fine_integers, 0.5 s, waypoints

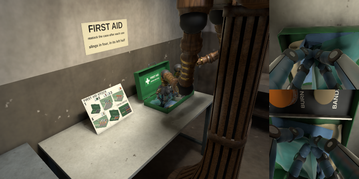R 463 -408 887, 12 5 -99, -63 78 -3, 28, tips 0 -45 179, 6 -8 178, 0 3 173, -13 -10 176. L 479 -238 887, 10 -8 -99, 78 63 3, 0, tips 0 8 179, 12 -4 179, 1 -12 177, -14 1 177. Base. Camera -231 1122 1678, 56 -73 -40, -81 -59 -5
46299,-40817,88661,-10047,28352,163,2755,0,-4457,17909,610,-836,17842,31,257,17263,-1346,-965,17605,47945,-23771,88690,13035,27225,-397,45,0,820,17905,1157,-360,17916,62,-1185,17733,-1427,67,17692,0,0,0

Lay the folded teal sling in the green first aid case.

43230,-40537,87197,-10114,28575,322,1253,0,-4468,17880,-2793,25,15143,-16,-1899,15563,1508,-46,15634,44912,-23414,87242,13058,27352,-576,0,0,-1616,16225,-2339,-41,15338,50,1772,15604,1544,17,15662,6,-3,-3
